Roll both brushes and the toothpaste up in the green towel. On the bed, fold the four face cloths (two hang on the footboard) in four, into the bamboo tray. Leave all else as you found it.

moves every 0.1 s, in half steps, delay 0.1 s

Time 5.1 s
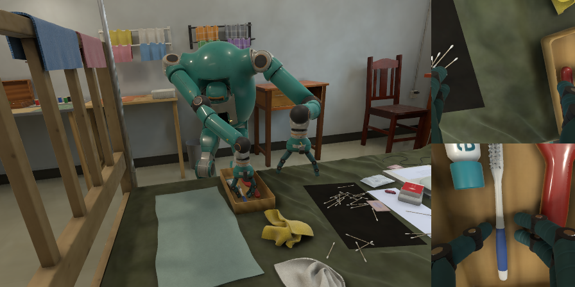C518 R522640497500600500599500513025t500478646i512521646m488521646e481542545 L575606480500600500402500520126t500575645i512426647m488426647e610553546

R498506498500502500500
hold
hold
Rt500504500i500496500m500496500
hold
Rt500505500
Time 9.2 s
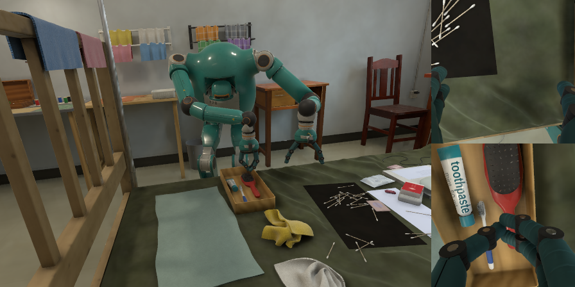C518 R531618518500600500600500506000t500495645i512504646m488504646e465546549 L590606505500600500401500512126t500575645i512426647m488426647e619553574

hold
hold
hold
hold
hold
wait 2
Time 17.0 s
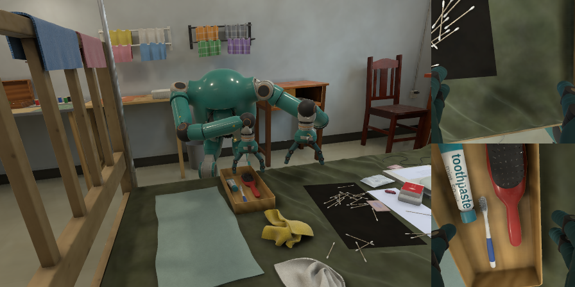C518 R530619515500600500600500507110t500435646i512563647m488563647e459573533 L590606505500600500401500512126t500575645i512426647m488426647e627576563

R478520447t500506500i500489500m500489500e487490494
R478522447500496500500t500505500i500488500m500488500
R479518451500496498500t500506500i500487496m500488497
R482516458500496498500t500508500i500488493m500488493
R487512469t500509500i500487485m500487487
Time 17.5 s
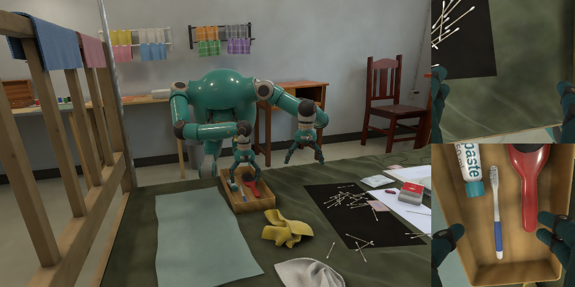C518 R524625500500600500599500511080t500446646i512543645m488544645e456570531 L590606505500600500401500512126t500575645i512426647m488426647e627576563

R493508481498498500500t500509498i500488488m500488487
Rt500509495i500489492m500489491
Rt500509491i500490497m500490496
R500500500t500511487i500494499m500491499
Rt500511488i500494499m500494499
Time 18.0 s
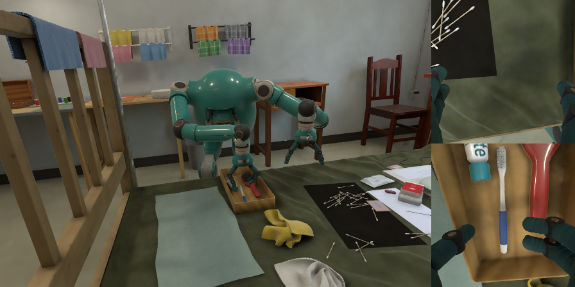C518 R522626496500600500599500512050t500460641i512527631m488527631e456569531 L590606505500600500401500512126t500575645i512426647m488426647e627576563

Rt500509493
Rt500506497
Rt500505500i500499500m500499500
Rt500505500
R500502498t500505500i500499500
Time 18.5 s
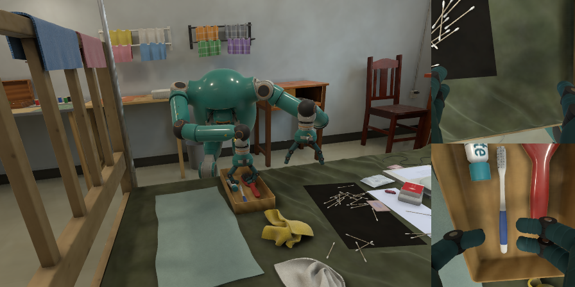C518 R522626496500600499599500512031t500473629i512521630m488522630e456569531 L590606505500600500401500512126t500575645i512426647m488426647e627576563

R503504492t500501500i500500501
R504506485500500502500t500502499i500498499m500498499
R507512479t500501500i500501500m500500501
R506518473500502502500i500501500m500500501
R506520473i500501500m500501500
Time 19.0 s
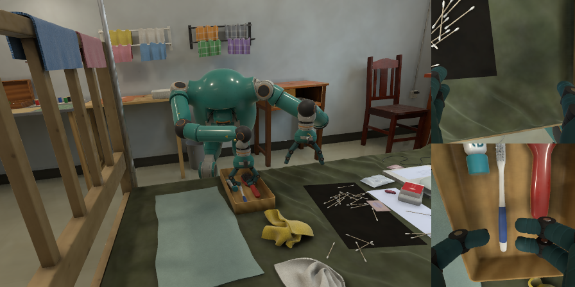C518 R523629493499600500599501511026t500477629i512521630m488521631e461568531 L590606505500600500401500512126t500575645i512426647m488426647e627576563

R504520475498500502500
R505522481498500502500
R504524485498502502500
R503524490
R501526492
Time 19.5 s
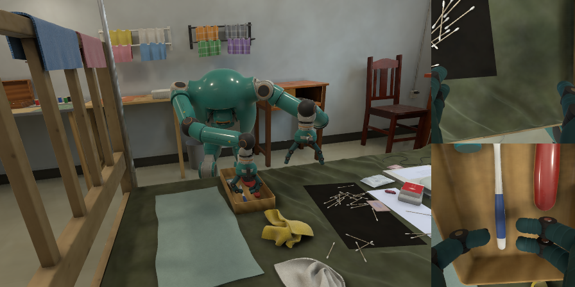C518 R524635487497600499599503510026t500477629i512521630m488521630e468567532 L590606505500600500401500512126t500575645i512426647m488426647e627576563

R501528494
R501530496
R502530498
R500526498500500502500
R500520500
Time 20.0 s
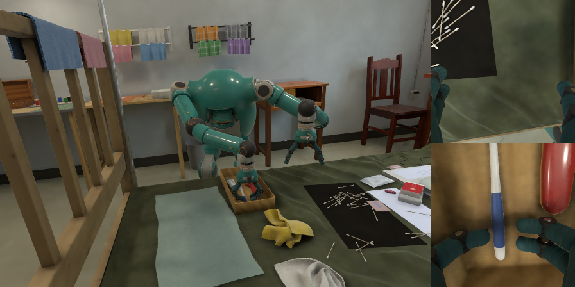C518 R525642486497600499599503510027t500477629i512521630m488521630e471568534 L590606505500600500401500512126t500575645i512426647m488426647e627576563

R500514500500500500500
hold
hold
R498502498500500498500t500502500i500499500m500499500
R498502498501500496500t500505500i500496500m500495500
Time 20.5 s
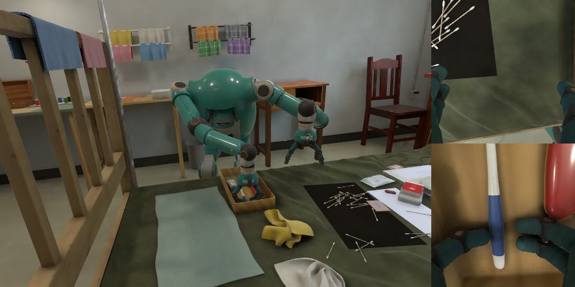C518 R525644486496600499599504510026t500478629i512521630m488521630e473569535 L590606505500600500401500512126t500575645i512426647m488426647e627576563

R498502498501500494500
R498502500501500494500t500504500i500496500m500495500
R498502500501500494500i500496500m500495500
Rt500502500i500496500m500496500
Rt500502500i500496500m500495500
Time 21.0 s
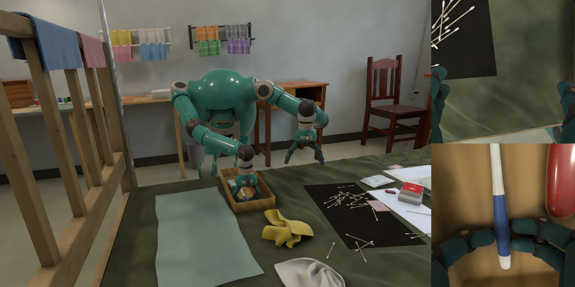C518 R524645486501600500599499510014t500484629i512516630m488515630e470570535 L590606505500600500401500512126t500575645i512426647m488426647e627576563

R498502500500500498500t500498500i500496500m500501500
Ri500496500m500501500
Ri500498500
Rt500502500i500500499m500498500
Rt500504499i500500499m500496499
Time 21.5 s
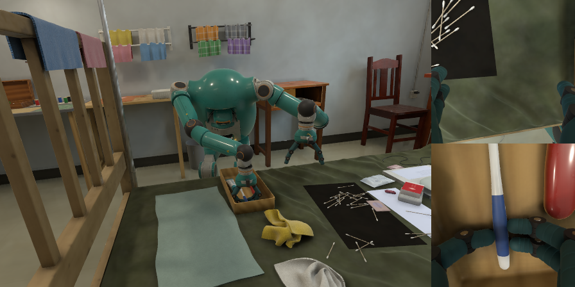C518 R524645486502600500599498510013t500483629i512512630m488514630e469570534 L590606505500600500401500512126t500575645i512426647m488426647e627576563

hold
R500498500i500498499
R502494500
R504490501
R504486501
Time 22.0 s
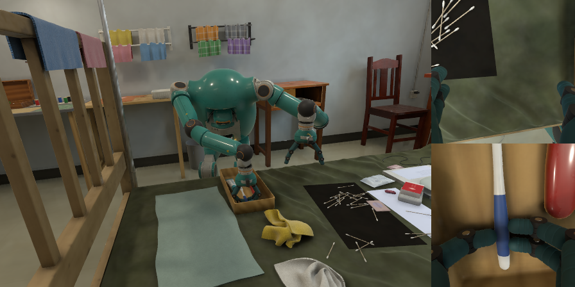C518 R524644486502600500599498510011t500485629i512513630m488513630e469570534 L590606505500600500401500512126t500575645i512426647m488426647e627576563

R505484503
R505482503t500503499i500498500
R505480503
R503478504m500498499
R503476504i500497499m500497499
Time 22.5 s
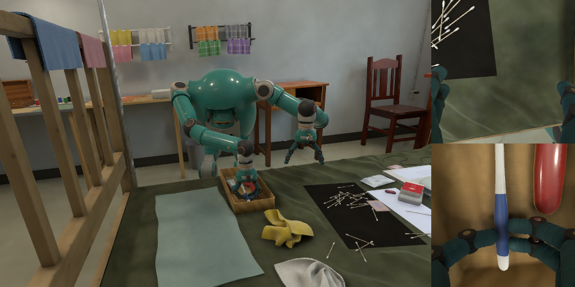C518 R526639487502600500599498510009t500485629i512512630m488512630e468570533 L590606505500600500401500512126t500575645i512426647m488426647e627576563

R501472504
R499466504
R499462506t500503499
R499462506e486484488
R499464506
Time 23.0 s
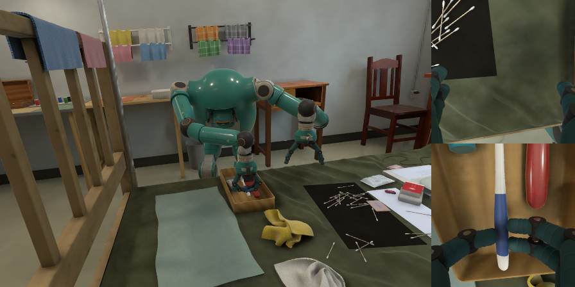C518 R525630488502600500599498510009t500485629i512512630m488512630e463567531 L590606505500600500401500512126t500575645i512426647m488426647e627576563

R499468504
R500480502
hold
hold
R498500500
R490496501500506500500
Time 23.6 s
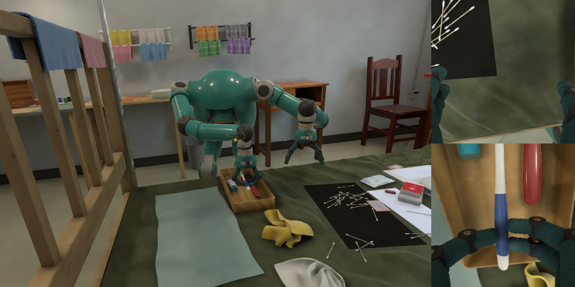C518 R525625489502600500599498510009t500485629i512512630m488512630e462565530 L590606505500600500401500512126t500575645i512426647m488426647e627576563

R478492501500512500500
R464488501500518502500
R452486501500524502500
R448488502500528502500
R448492502500528502500
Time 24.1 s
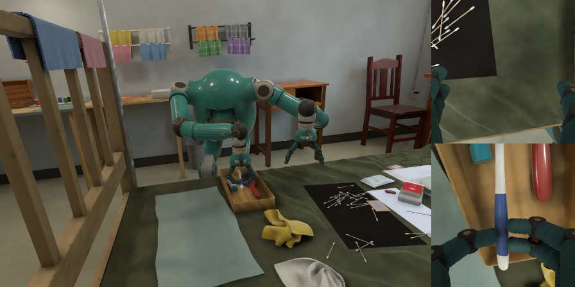C518 R518623489501600500600499497009t500485629i512512630m488512630e455567529 L590606505500600500401500512126t500575645i512426647m488426647e627576563

R451494499500528500500
R449498499500528500500
R451502499500526500500
R453502499502526500500
R453502497502528500500
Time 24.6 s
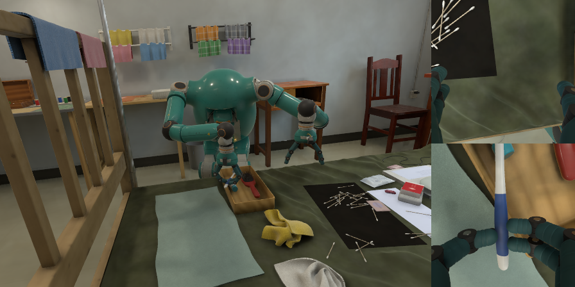C518 R503622489500600499595499469009t500485629i512512630m488512630e440571530 L590606505500600500401500512126t500575645i512426647m488426647e627576563

R453504497500528500500
R453504497500528500500e461504508
R453504497500528500500
R453504497500528500500
R455504496500526500500
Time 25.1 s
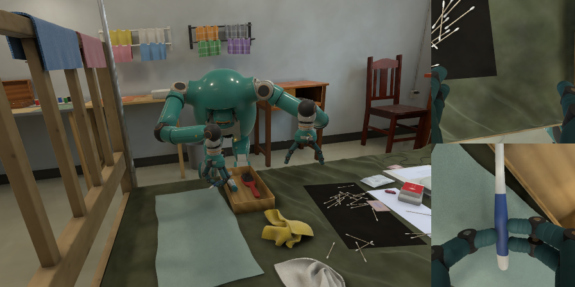C518 R491622488500600500585500447009t500485629i512512630m488512630e432572532 L590606505500600500401500512126t500575645i512426647m488426647e627576563

R455506496500526500500
R453506495500528500500
R451508495502528500500
R453508495502526500500
R453508495500528502500
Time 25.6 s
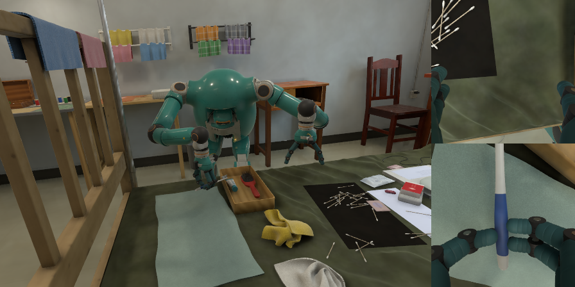C518 R479624487500600500569500428009t500485629i512512630m488512630e423575536 L590606505500600500401500512126t500575645i512426647m488426647e627576563

R453508495500528502500
R449510495500526500500
R447514496500526500500
R441520495498524500500
R437530495500522500500
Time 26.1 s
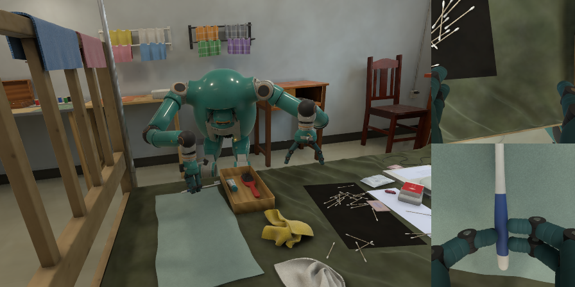C518 R464627485500600500546500411009t500485629i512512630m488512630e414577541 L590606505500600500401500512126t500575645i512426647m488426647e627576563

R439542495500520500500
R449548495500518500500
R469550496500514500500
R488548498498508500500
R498540500498504500500
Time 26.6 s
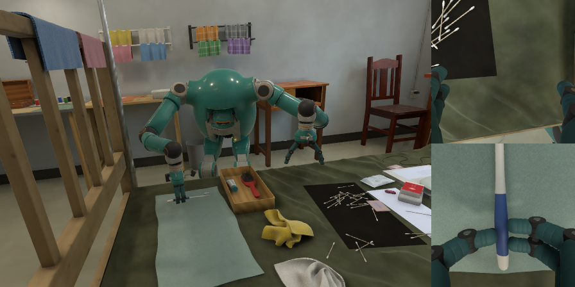C518 R451639484500600500531500405009t500485629i512512630m488512630e410581546 L590606505500600500401500512126t500575645i512426647m488426647e627576563

R500528500e502504502
R500514500500500500500
R500504500
hold
hold
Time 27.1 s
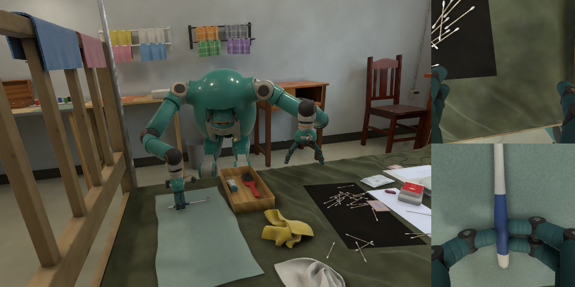C518 R451644484500600500530500405009t500486629i512511630m488512630e410581546 L590606505500600500401500512126t500575645i512426647m488426647e627576563

Rt500502499i500499500m500499500
Rt500499500i500499500m500499500
Rt500498500i500502500m500502500
Rt500497500i500503500m500503500
Rt500496500i500504500m500505500
Rt500492500i500509500m500508500
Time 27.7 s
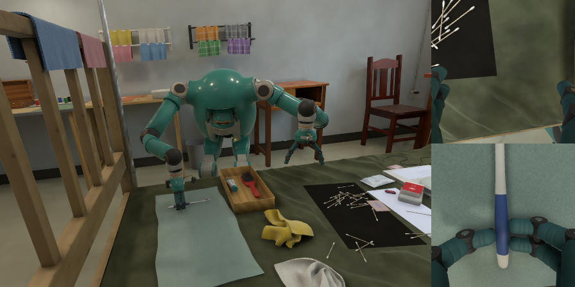C518 R451644484500600500530500405013t500483629i512514630m488514631e410581546 L590606505500600500401500512126t500575645i512426647m488426647e627576563

Ri500509500m500508500
hold
Rm500504500
Rm500502500
hold
hold
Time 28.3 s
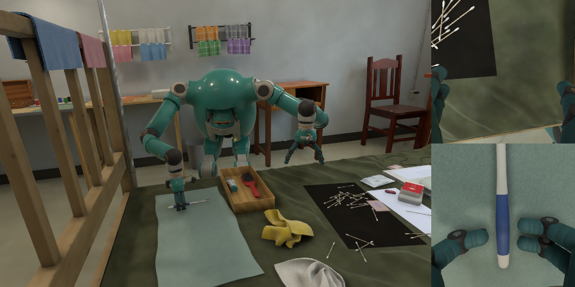C518 R451644484500600500530500405030t500476629i512523630m488523631e410581546 L590606505500600500401500512126t500575645i512426647m488426647e627576563

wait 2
R500488500
R500472500
R504454501500496500500
R510442503500490500500
R519438507500484500500
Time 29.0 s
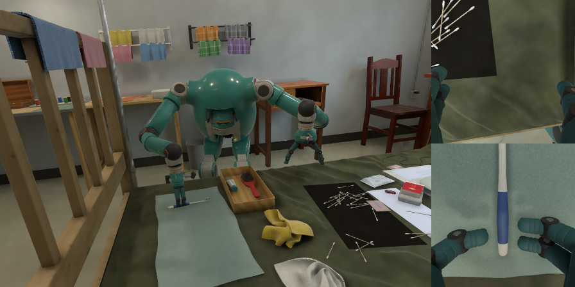C518 R452635485500600499534499406030t500476629i512523630m488523631e409579545 L590606505500600500401500512126t500575645i512426647m488426647e627576563

R528442512500480500500
R535450515502480500500
R539458515502482500500
R534472513500486500500
R524482511500490500500
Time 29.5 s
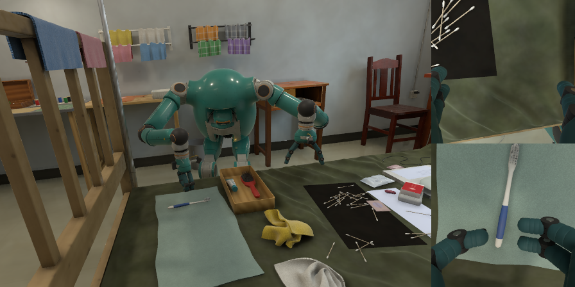C518 R460623488500600500548500412030t500476629i512523630m488523631e410575542 L590606505500600500401500512126t500575645i512426647m488426647e627576563

R511492506
R504498501
R500500500
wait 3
Rt500498502i500502502m500502502
Rt500489510i500512511m500512510
Rt500470517i500531517m500531517
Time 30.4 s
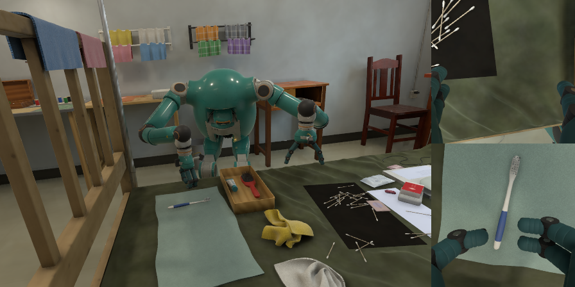C518 R463621489500600500551500414033t500474631i512524632m488524632e411575541 L590606505500600500401500512126t500575645i512426647m488426647e627576563

Rt500460514i500539514m500539514
Rt500465506i500533506m500534506
Rt500479500
Rt500488498i500511498m500512498
Rm500506499
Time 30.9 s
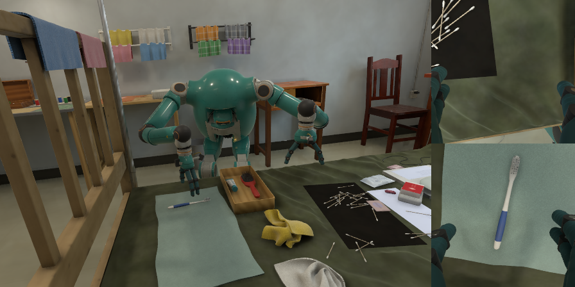C518 R463621489500600500551500414123t500429646i512569648m488569648e411575541 L590606505500600500401500512126t500575645i512426647m488426647e627576563

hold
Rt500499500i500502500
R506496501500496500500t500506500i500495500m500495500
R517492506500490500500t500506500
R534486511500482500500t500505500m500496500e510484484
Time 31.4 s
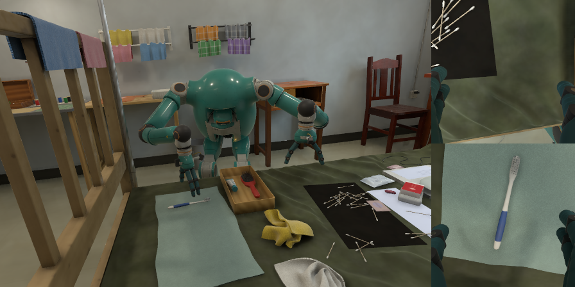C518 R463621489500600500552500414126t500426646i512573647m488573647e411575541 L590606505500600500401500512126t500575645i512426647m488426647e627576563

R551480515500476500500t500504500i500496500m500496500e513470476
R557478516500472500500t500502501i500498501m500498501
R559480520500468500500t500513503i500490502m500490502
R561484519500468500500t500502500i500498500m500499500e531484477
R561488517500468500500t500512502i500490502m500490502e530474473
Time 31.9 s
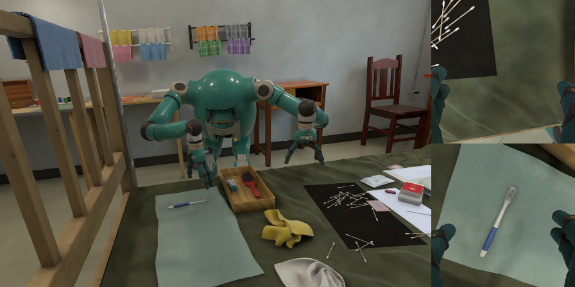C518 R477616494500600500572500431108t500438647i512562648m488563648e418569535 L590606505500600500401500512126t500575645i512426647m488426647e627576563

R559492518500470500500t500495498i500504499m500503499e533478477
R559494520502470500500t500504500i500496500m500496500
R559496520502468500500t500493498i500506498m500505498
R559498518500470500500
R559498518500470500500
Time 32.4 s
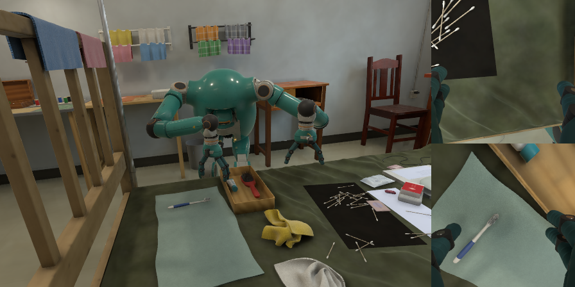C518 R493614499500600500589500454107t500438647i512561647m488562648e428566530 L590606505500600500401500512126t500575645i512426647m488426647e627576563

R561498515500468500500
R559504518500468500500
R559508518500470500500
R559514518500470500500
R561522517500470500500
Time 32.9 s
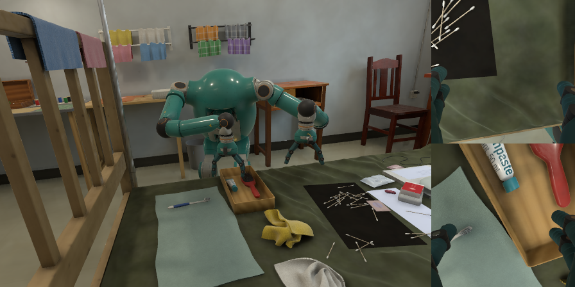C518 R508615503500600500598500479114t500434646i512565647m488565647e439566528 L590606505500600500401500512126t500575645i512426647m488426647e627576563

R557526516500470500500
R551528515500472500500
R542524512500478500500
R531518508498486498500
R517512506498492498500
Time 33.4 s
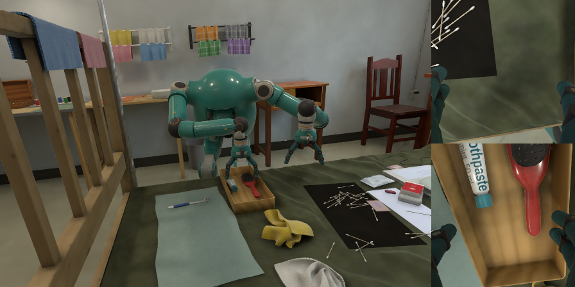C518 R522621507499600501600501505114t500434646i512565647m488565647e452567529 L590606505500600500401500512126t500575645i512426647m488426647e627576563

R507506503500496500500
hold
hold
hold
R500506498
R499514496500498500500
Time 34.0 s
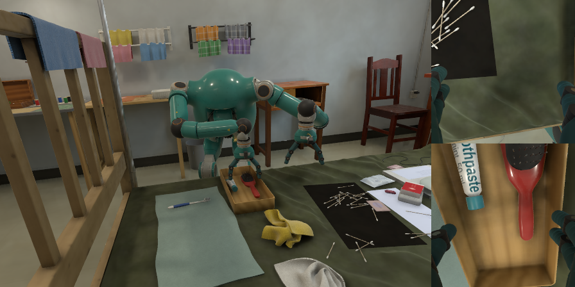C518 R525623508499600500600501509114t500434646i512565647m488565647e454567529 L590606505500600500401500512126t500575645i512426647m488426647e627576563

R499526496
R499532494500496500500
R499536494
R499536496500496500500
R502536498
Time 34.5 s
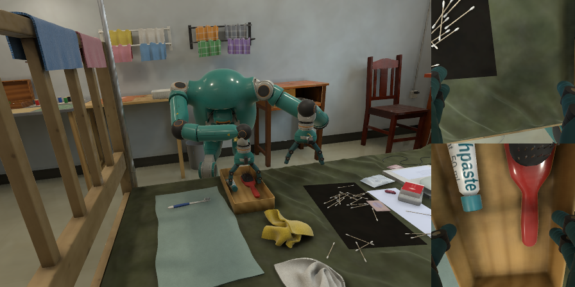C518 R524631507499600500599501511114t500434646i512565647m488565647e455571531 L590606505500600500401500512126t500575645i512426647m488426647e627576563

R500536498
R500534498
R500528498
R500522500
R500514500
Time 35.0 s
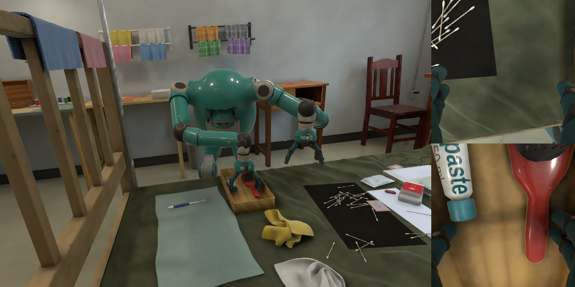C518 R524639506499600500599501512114t500434646i512565647m488565647e456573532 L590606505500600500401500512126t500575645i512426647m488426647e627576563

R500506500
R500504500
R500504500500500500500
hold
Rt500505500i500495500m500496500
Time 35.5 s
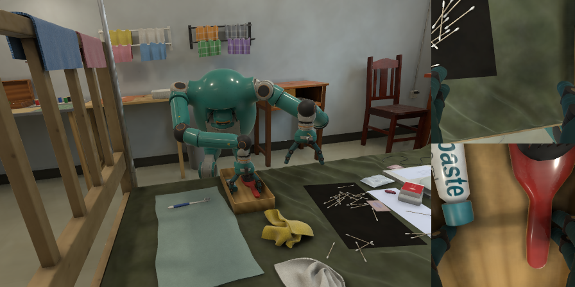C518 R525641506500600500599500512114t500434646i512565646m488565647e455574533 L590606505500600500401500512126t500575645i512426647m488426647e627576563

Rt500506500m500495500
Ri500494500
Ri500494500m500495500
Ri500494500m500495500
Rt500503500i500493500m500494500
Rt500504500i500493500m500494500
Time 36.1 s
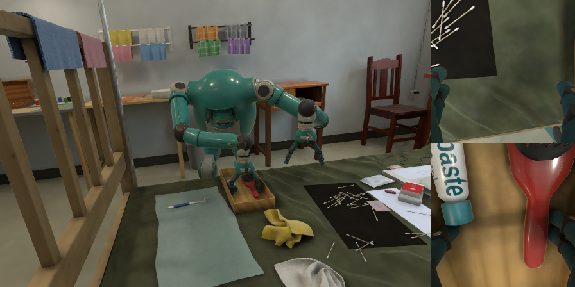C518 R525641506500600500599500512104t500438645i512559646m488560646e456574533 L590606505500600500401500512126t500575645i512426647m488426647e627576563

Ri500493501m500494500
Rt500504500i500493501m500493500
Rt500504500i500493501m500493501
Rt500504501m500493501
Rt500504501i500493501m500494501
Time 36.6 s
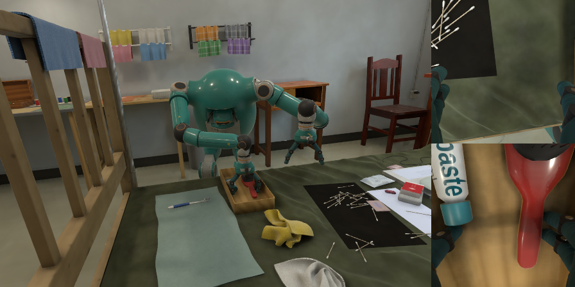C518 R525641506501600500599499512093t500443645i512554646m488553646e456574533 L590606505500600500401500512126t500575645i512426647m488426647e627576563

Rt500504500
Rt500505500i500494500m500495500
Rt500505500m500495500
Rt500504500m500495500
Rt500504500i500494500m500495500
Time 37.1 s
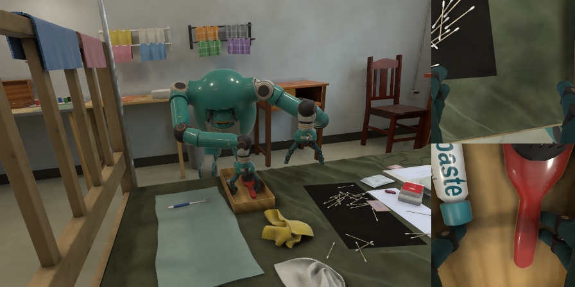C518 R525641506501600500599499512085t500447645i512549646m488549646e456574533 L590606505500600500401500512126t500575645i512426647m488426647e627576563

Rt500504500m500494500
Rt500504500i500494500
Rt500504500i500494500m500494500
Rt500504500m500494500
Rt500504500i500494500
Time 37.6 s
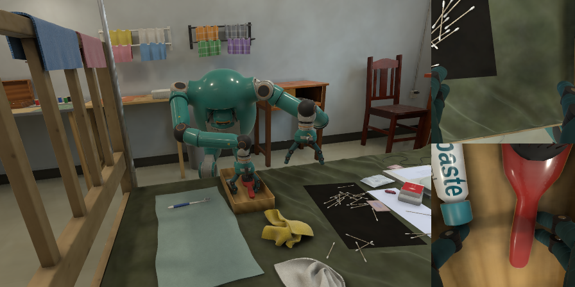C518 R525641506501600500599499512076t500451645i512545646m488545646e456574533 L590606505500600500401500512126t500575645i512426647m488426647e627576563

Rt500504500i500494501m500495501
Rt500504500m500495501
Rt500504500i500494500m500495500
Rt500505500i500495500m500495500
Rt500505500i500495500m500495500
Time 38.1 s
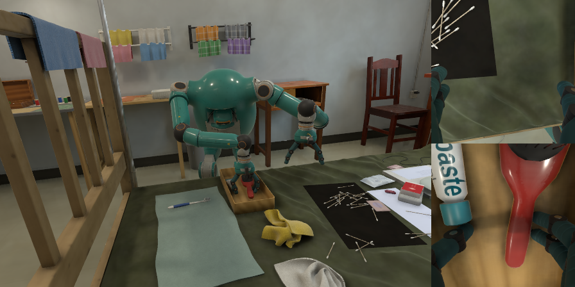C518 R525640506501600500599499513067t500456645i512541646m488541646e456574533 L590606505500600500401500512126t500575645i512426647m488426647e627576563

Rt500505500i500495500m500495500
Rt500505500m500495500
Rt500505500i500495500m500495500
Rt500505500i500495500m500495500
Rt500505500m500495500
